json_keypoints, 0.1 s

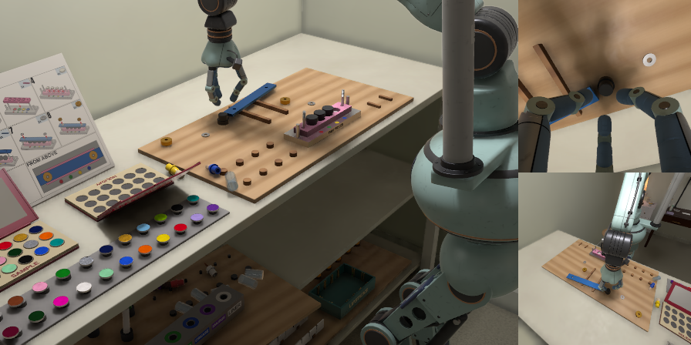R 572 115 86, -1 0 -100, 78 62 -1, 33, tips 0 -25 147, 21 12 147, -21 12 147. Base. Camera -527 1275 779, 56 -66 -50, -77 -64 -1
{"arm": {"points": [572.8, 115.6, 205.6, 551.3, 98.7, 85.7, 592.9, 131.9, 85.4], "thumb": [0.0, -24.7, 146.7], "index": [21.3, 12.2, 146.8], "middle": [-21.3, 12.2, 146.9]}, "base": [0.0, 0.0, 0.000]}

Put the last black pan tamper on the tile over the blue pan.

{"arm": {"points": [574.4, 116.7, 202.3, 553.7, 100.4, 82.3, 595.8, 133.1, 82.4], "thumb": [0.0, -24.9, 146.6], "index": [21.0, 11.9, 147.0], "middle": [-21.7, 12.4, 147.1]}}
